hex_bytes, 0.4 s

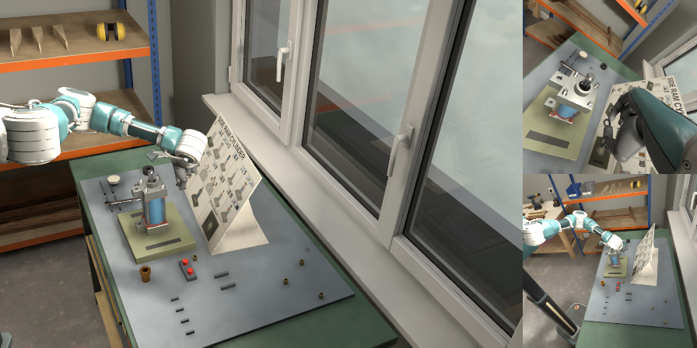R -189 918 1285, 0 100 0, -30 0 95, 3, tips 18 33 107, 19 57 108, 7 45 66, -10 41 59, -22 41 53. Base. Camera 1920, 3 56 83, 100 -6 0

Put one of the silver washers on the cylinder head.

9A1A7475A7FA81445FFFF800800800800800800800800800800800800800800800800800800
